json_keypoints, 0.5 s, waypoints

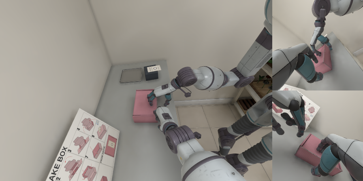R 554 -103 883, 21 1 -98, 98 4 21, 70, tips 21 13 153, 30 103 155, 5 103 154. L 550 44 917, 35 -28 -90, -24 90 -37, 26, tips 22 -26 154, 22 -91 155, 8 -54 93. Base. Camera 515 432 1549, 21 -69 -69, -98 -13 -17
{"right": {"points": [528.8, -104.5, 1000.3, 509.8, -104.9, 873.6, 597.8, -101.5, 892.3], "thumb": [20.9, 12.9, 152.9], "index": [29.9, 103.2, 154.6], "middle": [5.4, 103.5, 154.3]}, "left": {"points": [508.4, 77.9, 1024.4, 544.5, 64.9, 908.4, 555.6, 23.6, 925.7], "thumb": [21.6, -25.7, 153.6], "index": [22.0, -90.5, 154.5], "middle": [8.5, -53.9, 93.2]}, "base": [0.0, 0.0, 0.000]}

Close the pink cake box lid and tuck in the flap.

{"right": {"points": [526.7, -116.3, 1030.4, 508.9, -116.8, 904.0, 594.2, -113.7, 922.0], "thumb": [20.9, 14.9, 152.9], "index": [29.9, 101.2, 154.6], "middle": [5.3, 101.2, 154.3]}, "left": {"points": [512.8, 77.3, 1032.5, 549.7, 62.2, 917.4, 559.5, 25.3, 932.7], "thumb": [21.6, -30.7, 152.6], "index": [22.0, -86.5, 154.6], "middle": [8.4, -54.2, 93.4]}, "base": [-0.2, 0.3, 0.000]}
